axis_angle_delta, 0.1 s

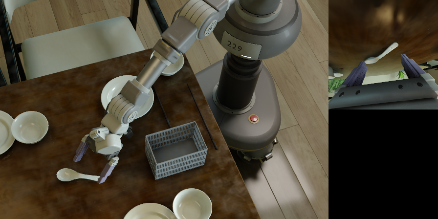R 816 -237 45, 65 -19 -73, 28 96 0, 94. Camera 1386 217 1563, -48 -19 -85, -43 90 4

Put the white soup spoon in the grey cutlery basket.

position: 0.1 -0.9 -0.1; rotation: -0.09 -0.22 -0.97 4.6
